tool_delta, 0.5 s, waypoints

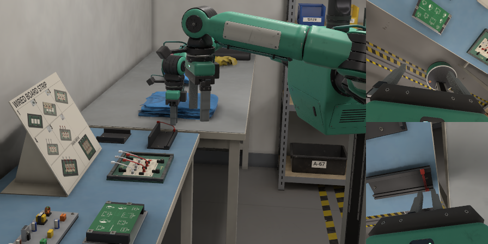R -25 599 2165, 0 100 0, 13 0 99, 22. L 43 363 1413, 0 100 0, -20 0 98, 110. Base. Camera 653, 0 27 96, 100 -1 0

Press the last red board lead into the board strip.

R502500522500500500500 L500499500 B500500500
